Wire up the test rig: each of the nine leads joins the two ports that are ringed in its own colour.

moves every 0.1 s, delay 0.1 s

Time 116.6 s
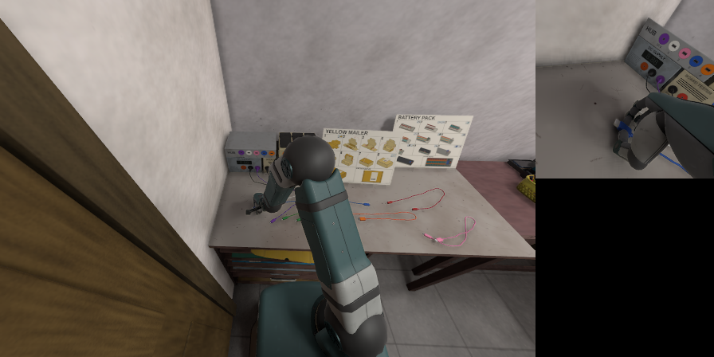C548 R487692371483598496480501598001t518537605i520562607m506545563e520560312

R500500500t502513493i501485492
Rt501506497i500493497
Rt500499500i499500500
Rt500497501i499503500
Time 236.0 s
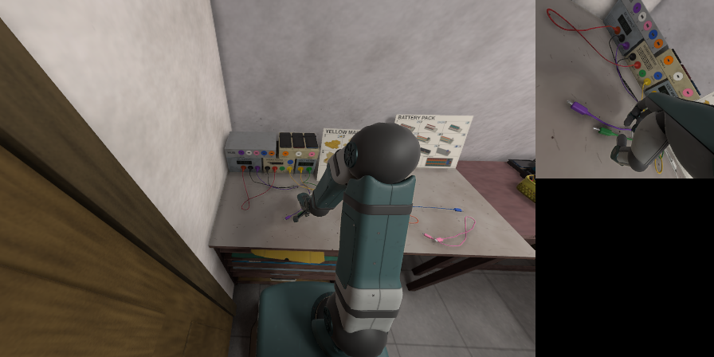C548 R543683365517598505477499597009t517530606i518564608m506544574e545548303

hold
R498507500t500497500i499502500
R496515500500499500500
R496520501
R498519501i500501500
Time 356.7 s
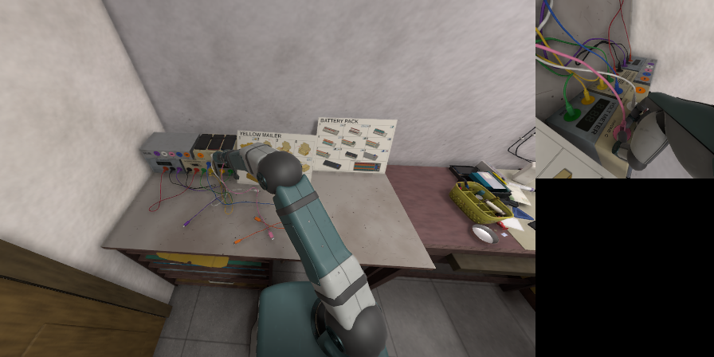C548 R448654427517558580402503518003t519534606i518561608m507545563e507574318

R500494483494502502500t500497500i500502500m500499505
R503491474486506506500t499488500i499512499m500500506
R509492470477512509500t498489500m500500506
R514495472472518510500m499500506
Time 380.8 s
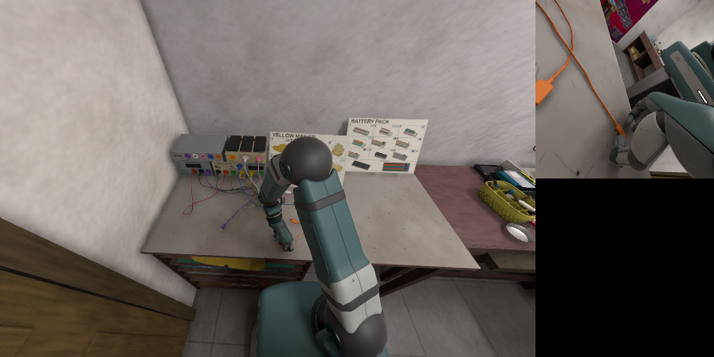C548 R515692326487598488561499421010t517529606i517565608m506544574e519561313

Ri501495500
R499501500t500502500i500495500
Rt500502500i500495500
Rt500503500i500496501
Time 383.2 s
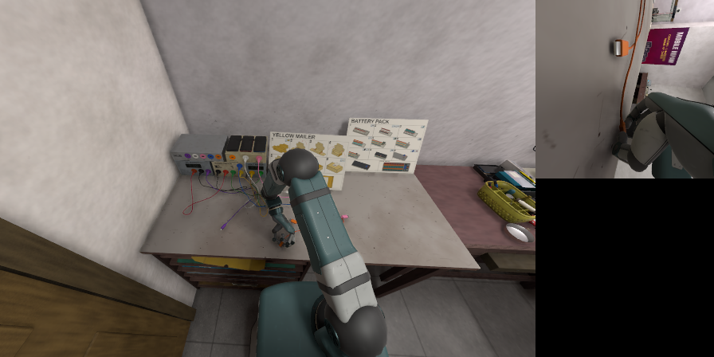C548 R514691324470565430590495457002t518534606i518558607m506544567e519579327

hold
hold
Rt500502499i501495498m500500501
Rt500505498i501493497m500500499
R499499501t501506497m500501498
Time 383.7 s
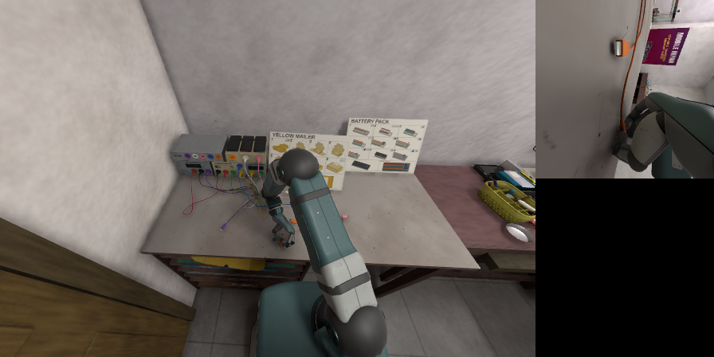C548 R514691324470565431590495457002t518534606i518558607m506544567e519579327

R499492501500499501500t501507497i502492497m500500497
R498483502501498503500m500501497
R494472508504494511500
R490466516507489520500
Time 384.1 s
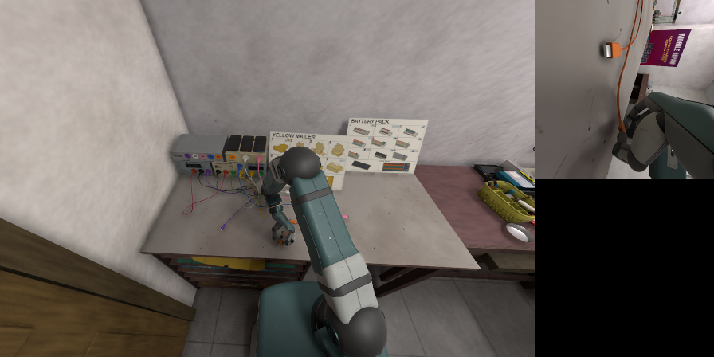C548 R514687325469565431591499458002t518534606i520557608m506545564e519576326

R486467522510485525500
R485474525511482527500t501509496i501491495
R484480526511480526500t501508496i500492495m500500499
R484483526511478525500i500493496
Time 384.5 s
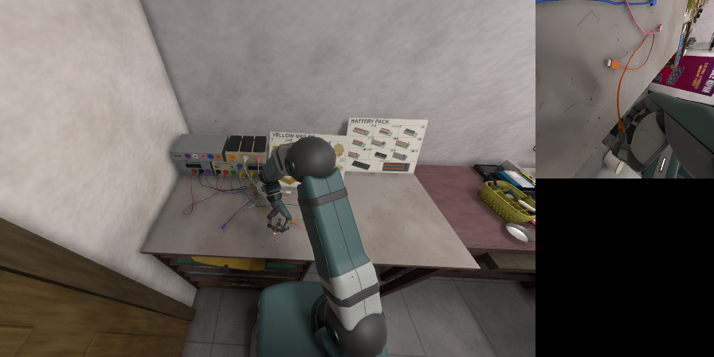C548 R508674334462563432592536481002t518534607i520556608m506545563e522564317

R483485526512477523500
R483486526513475522500
R483487526513474520500
R483487527514473519500i501492495
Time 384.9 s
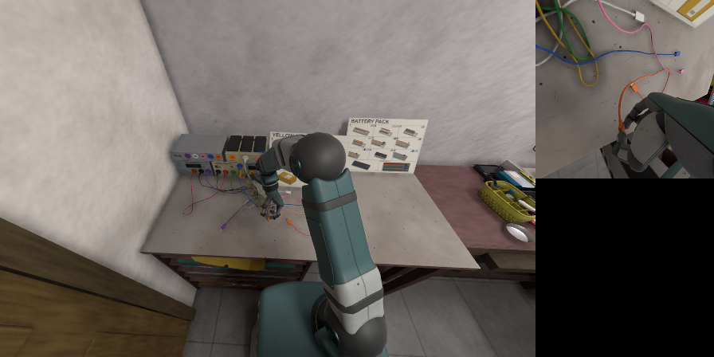C548 R500668344466562430575563519002t518534607i519557608m506545562e524558311

R483487527514473517500i501493496
R482488527514472515500t501509496i501491495
R481489527515471514500t501511494i502490494
R481489527516471512500t501513493i502489493
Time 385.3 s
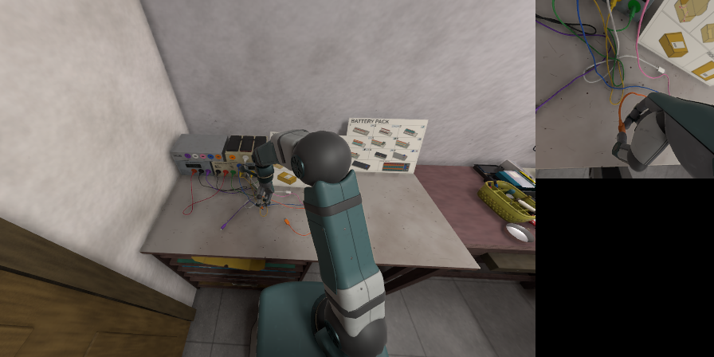C548 R493663355478569431544570556002t518533607i518557608m506545562e524555308

R481489527516471511500t501514492i503487492
R481490527516470509500t501516491i503486491
R480491526517470507500i503485490
R479491525518470506500
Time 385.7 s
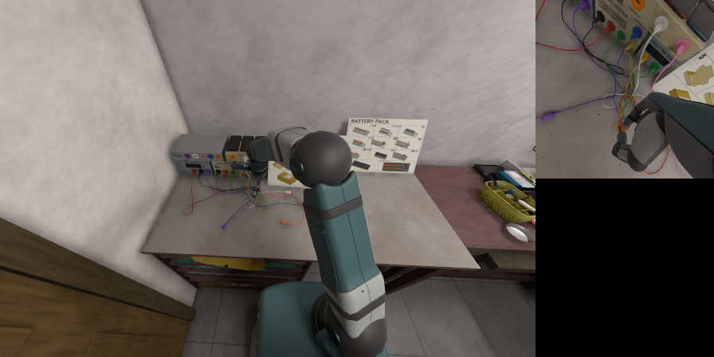C548 R486660367495581442505558581002t518534607i519557608m506545562e523553305

R480491524518470505500
R481493524519471503500
R480494523519471502500
R480494522520471500500
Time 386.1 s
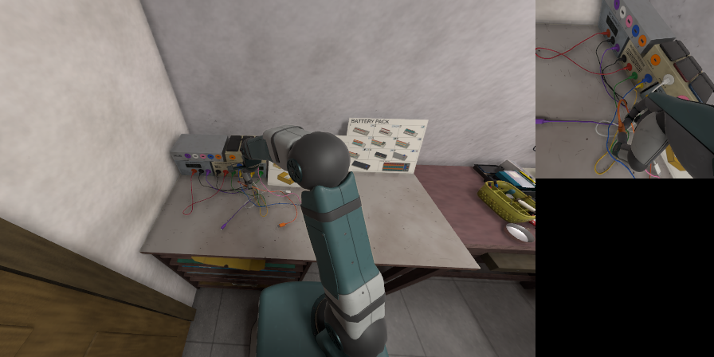C548 R480657377508592462471538588002t517534607i520557608m506545562e521553304

R481495521521472499500
R482496520522473498500
R482496519523473496500
R482497518523474495500
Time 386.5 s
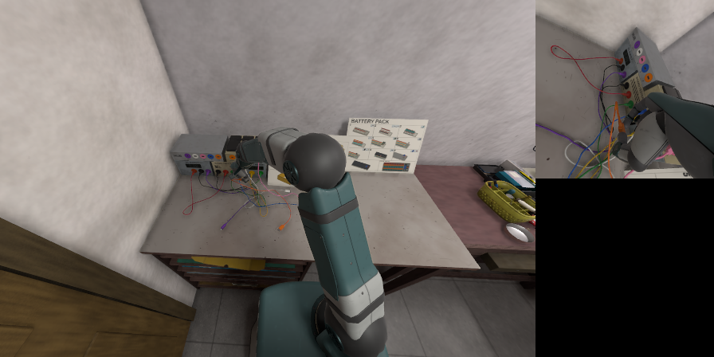C548 R471655388519598501434512574002t517534607i520557608m506545562e520553303

R482498518524475494500
R483499518525476493500
R483499518526477492500
R483500519527478491500t503516491
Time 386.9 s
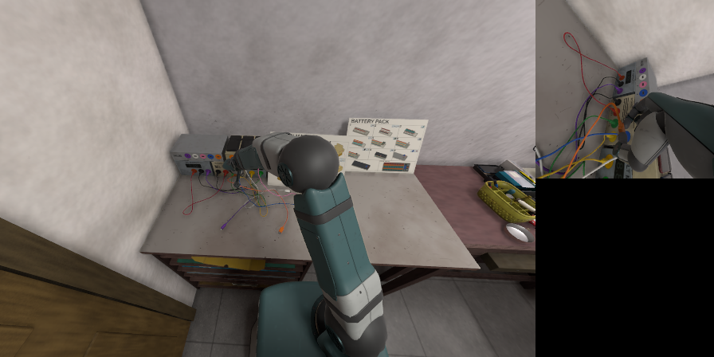C548 R464654397521589540412499548002t517534607i520557608m506545562e517554304

R483502521527480490500
R484503524528482489500
R485505530528485489500
R486507533526488489500
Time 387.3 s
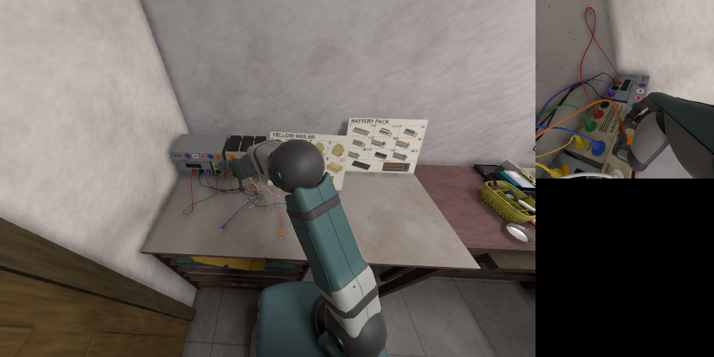C548 R457654408516564575402500522002t518534607i520557608m506545562e514559307

R491508530518493492500
R496507523509497496500
R499503512t502515492i502487491
R500501504501500500500t502513493i501488492
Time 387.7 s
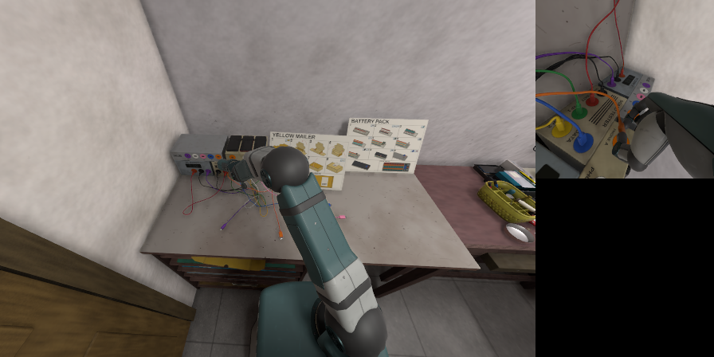C548 R454656420514544588401505513002t518534607i520557608m506545562e510568315

Rt502509496i501492495
R500500499t501507496i500493496
hold
hold
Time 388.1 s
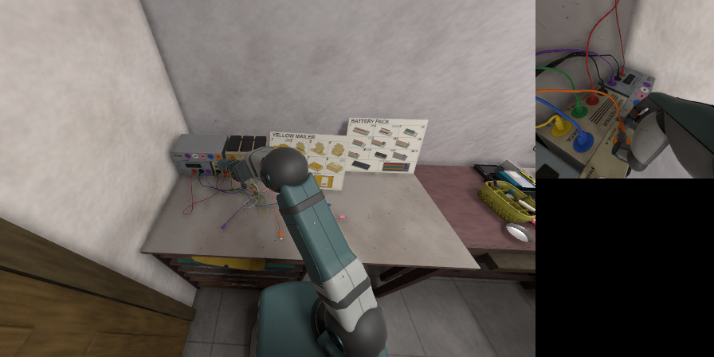C548 R454656420514544589401505513002t519534607i519557608m506545562e509569315

hold
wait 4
R500500501498500500500
R500499502496501499500
R501499503493501498500
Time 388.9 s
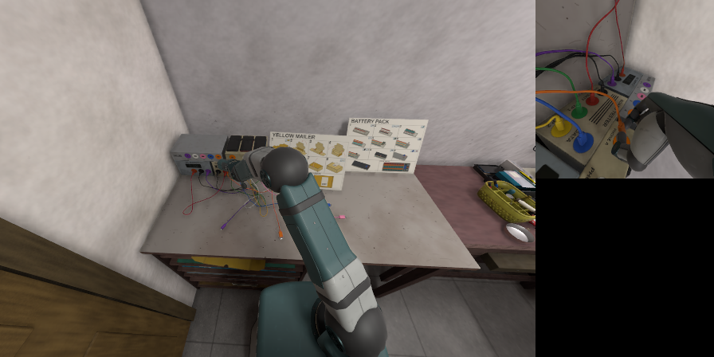C548 R454656420514545588401505514002t519534607i518557608m506545562e509569315

R501498504491501497500
R500498503492501497500
R500499502494501498500
hold
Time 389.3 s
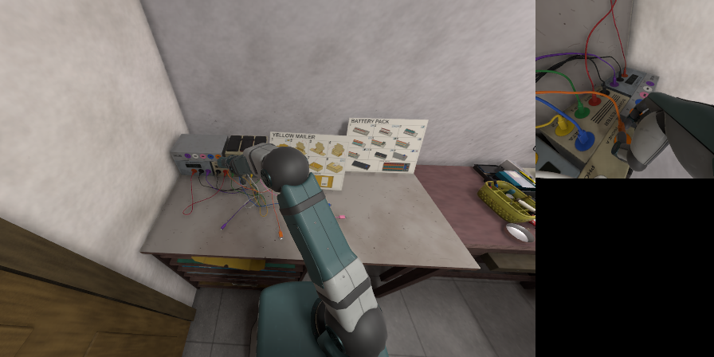C548 R454656421518553583402510514002t519534607i518557608m506545562e510569315

hold
hold
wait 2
R500500503501499498500t500508496i502492495
R500500506502498497500t500509496
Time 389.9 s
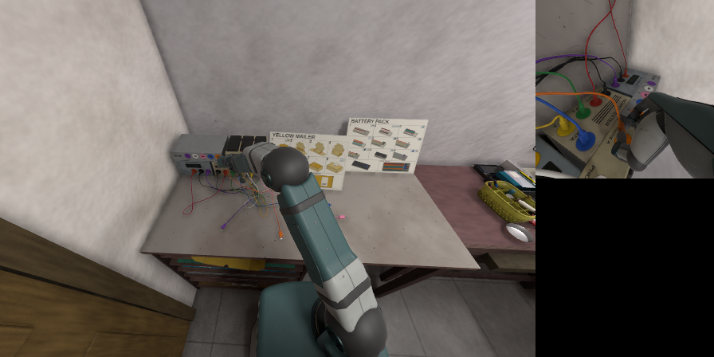C548 R454656421518555581402512514002t519534607i518557608m506545562e510569315

R500501507501499498500
R501500505
R501500504
hold
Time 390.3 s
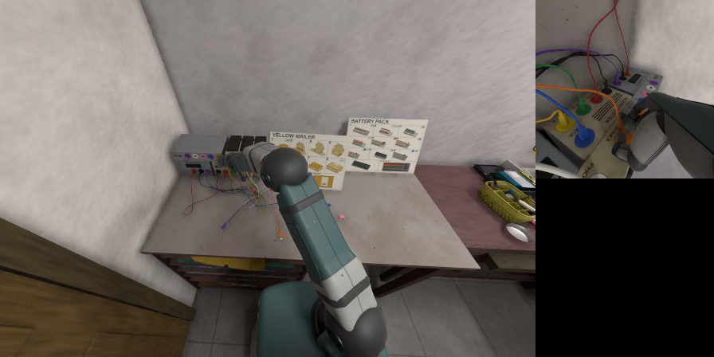C548 R454656424519554582402514513002t518534607i519557607m506545562e510570316

R500499502t501510495i501491495
R500498502t501512494i502489494
R500497502t501514493i502488493
R500497502500500500500t501516492i501486491
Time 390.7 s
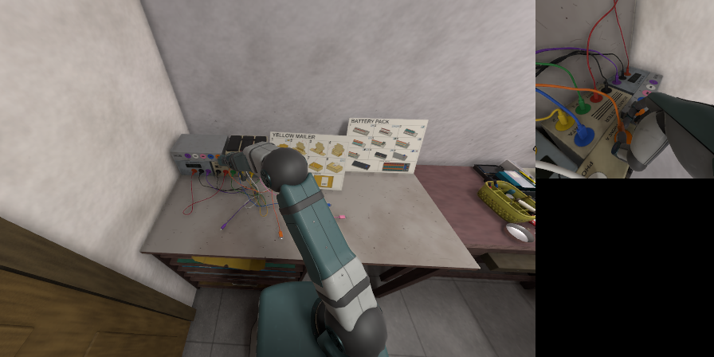C548 R454655424519553582402514514002t519534607i524556608m506545562e510570317

R499497502t502517490i498485489
Rt502519489i504483488
R500497503
R500498504
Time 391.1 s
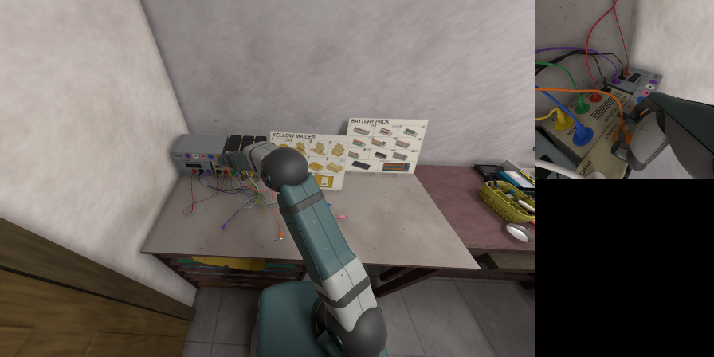C548 R454655424519554582402514514002t520534607i519557608m506545562e510570317

hold
R500499504
hold
hold
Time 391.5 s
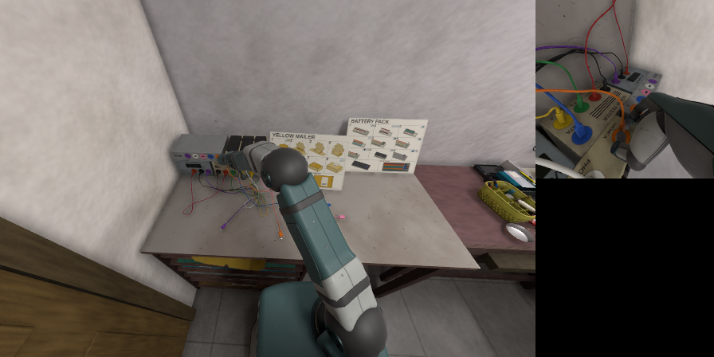C548 R454655425519553582402514514002t520534607i519556607m506545562e510570317

hold
hold
R500500502
hold
R500500502
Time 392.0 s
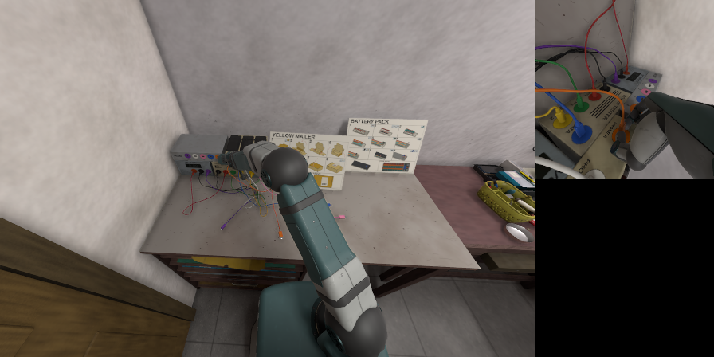C548 R454654425519553582402514514002t520534607i519556607m506545562e510570317

R501500502
R502499503
hold
Rt499519489
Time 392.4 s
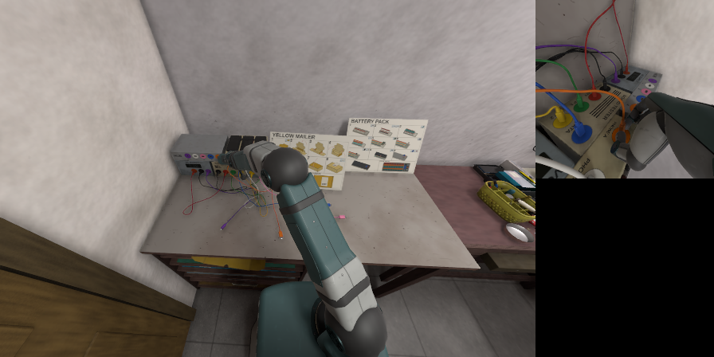C548 R455654425519553582402514514002t520534607i519557607m506545562e510570317

hold
hold
R502499503
R503499503500501500500
hold
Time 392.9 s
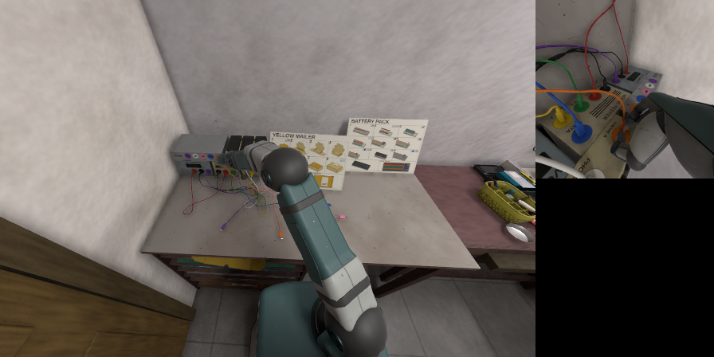C548 R455654425519553582402514514002t520534607i519557607m506545562e510570317

R503499503
hold
hold
R504499504
R505498504
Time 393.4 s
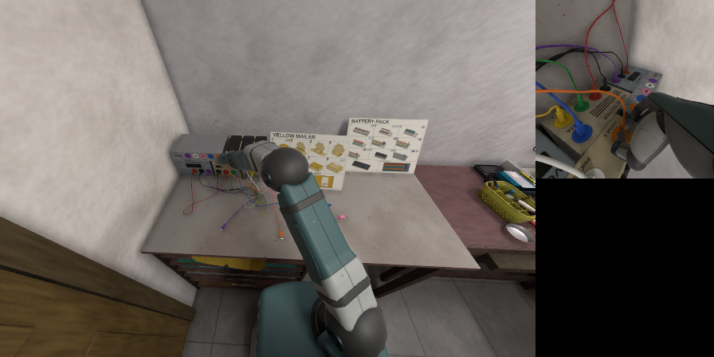C548 R455654425520554582402515514002t520534607i519557607m506545562e510570317

hold
hold
hold
Rt499517490
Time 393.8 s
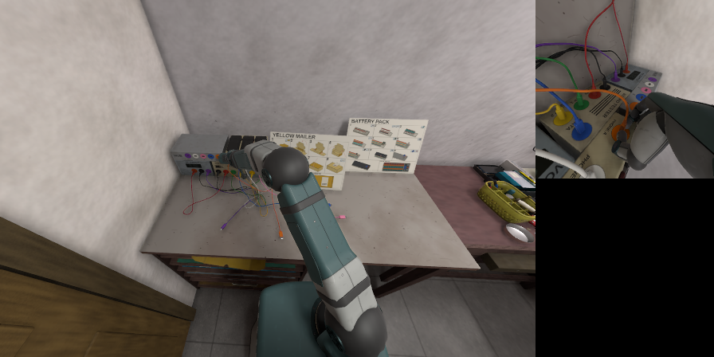C548 R456654426520553582402514514001t519535606i518558608m506545562e511570317

hold
hold
hold
hold
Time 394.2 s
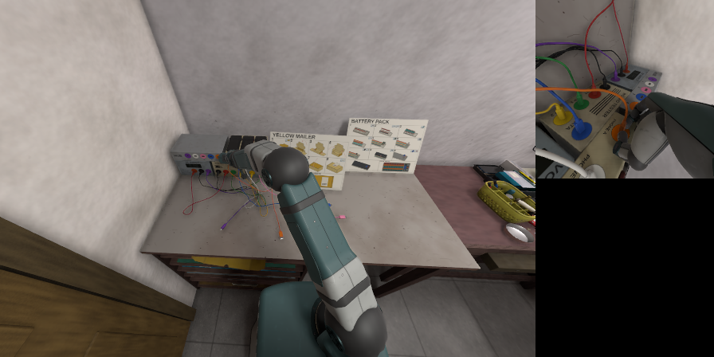C548 R456654426520553582402514514001t518535606i518558608m506545562e511570317

R505502503
R506503503
hold
hold
R506504503500501500500
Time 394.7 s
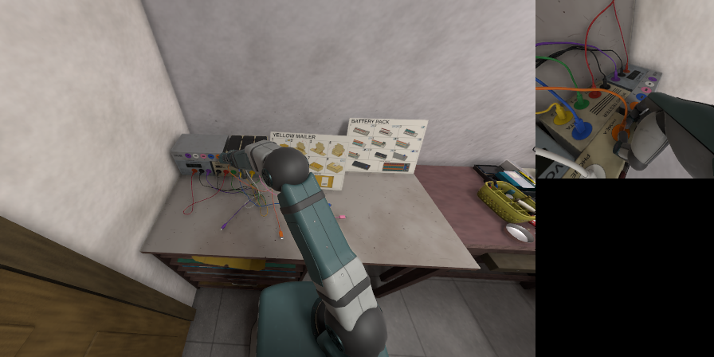C548 R456654426520553582402514515001t518536606i518559608m506545562e511570317

R507504504
hold
R506504504499501500500t502517489i504481489
hold
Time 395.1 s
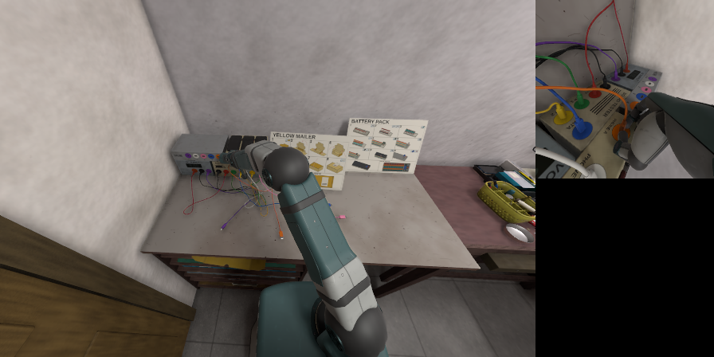C548 R456654426520553583402514515001t518536606i518559607m506545562e511570318

hold
R506505505
R507505506
R507506507
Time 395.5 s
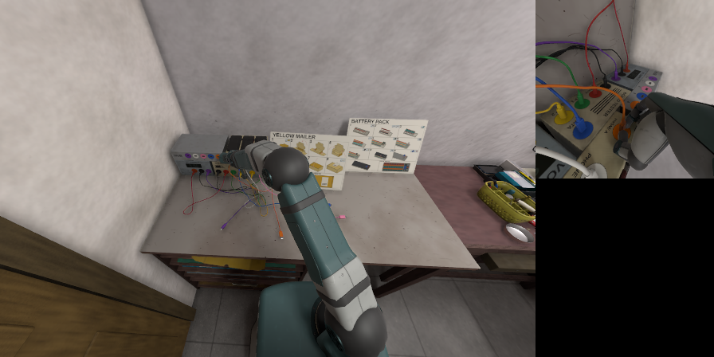C548 R456654426520553582402514515001t518537606i518560608m506545562e511570318

R507507508
R507507508
hold
hold
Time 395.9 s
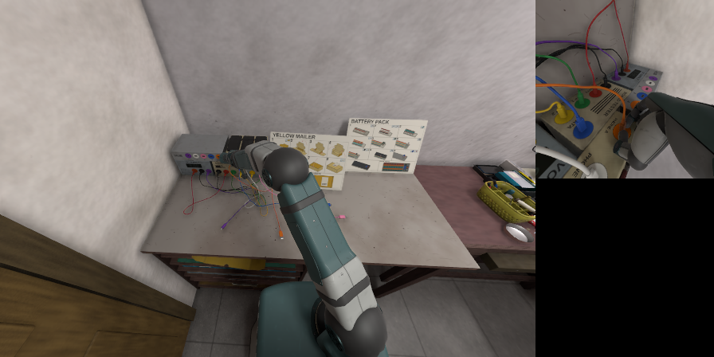C548 R456654427520553582402514515001t518537605i518560607m506545562e511571319

R505505505t501508496i502489496
R503503503t500500501i500499500
R501501501500500500500t500498500i500502500
R500500500t500495501i499504500
R500500500500500500500t500493500i499505500m500499503
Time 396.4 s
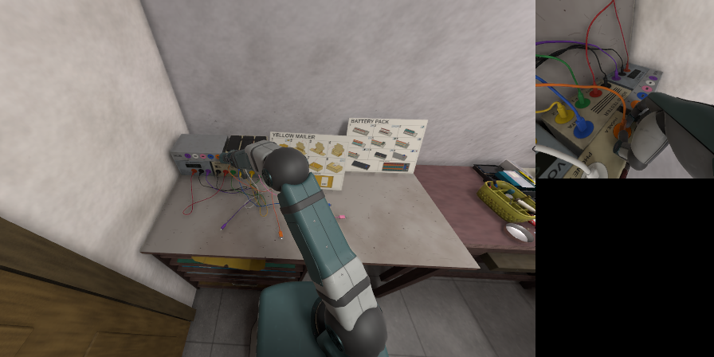C548 R456654426520553582402514515002t518536605i518561607m506545562e511570317

R499499498t500494501i499505501m500499506
R497496490500499500500i499505502m500500507
R496493482500498500500m500500506
R496491478500498500500t500499500i500500501m500500506
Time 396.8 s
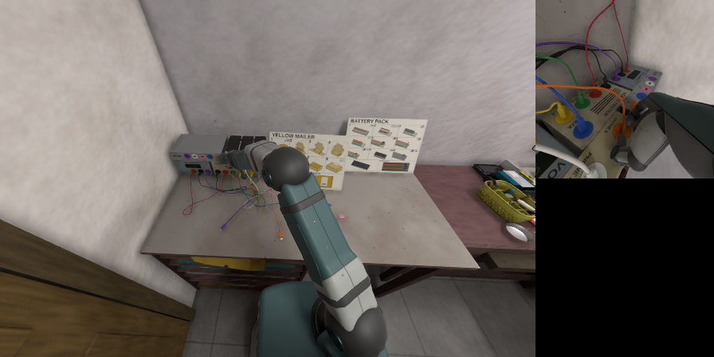C548 R455654424519553582402514514011t518529606i517566608m506544568e510569316

R497491480500498500500t500499500i500499500
R499495488
Rm500500501
R501500500
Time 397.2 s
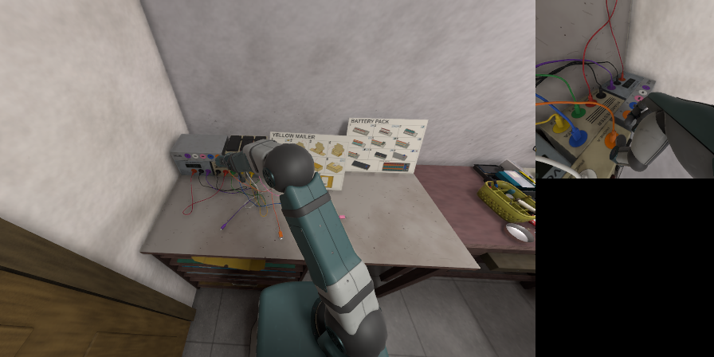C548 R454650417517553583402514511012t518528606i517567608m506544573e511564312

R501500501
Rm500500501
hold
R501500499498501501500t499493501i499506499
R502500496494503503500
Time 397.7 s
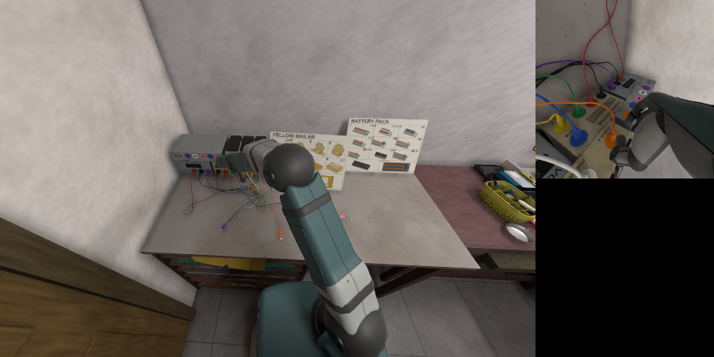C548 R454650417517553583402514511012t518528606i517567608m506544574e511564311

R505499491488507505500
R509499486481512508500t500498499i500502500
R511500482476517510500t500499499
R512501480473521510500
